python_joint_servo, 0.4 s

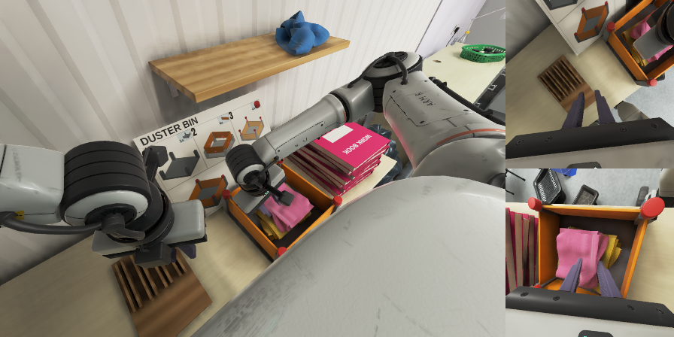R joints 89 53 -116 122 -112 89 -107, 355 -315 67, 1 -37 -93, -1 93 -37, 36. L joints 123 1 -115 113 -76 55 74, 340 -49 188, 15 -8 -99, -49 -87 0, 26. Torso joints 363. Base. Head -40 46. Camera 132 -52 583, 53 -45 -72, -64 -77 0
right.servo_j([1.552, 0.917, -2.021, 2.128, -1.957, 1.552, -1.860])
right.gripper.move(0.036)
left.servo_j([2.138, 0.022, -2.015, 1.978, -1.330, 0.951, 1.294])
left.gripper.move(0.026)
torso.move(0.363)
base.move(0.000, 0.000, 0.000)
head.move(-0.698, 0.802)

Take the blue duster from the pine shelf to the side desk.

right.servo_j([1.564, 0.922, -1.981, 2.139, -1.899, 1.533, -1.875])
head.move(-0.696, 0.802)
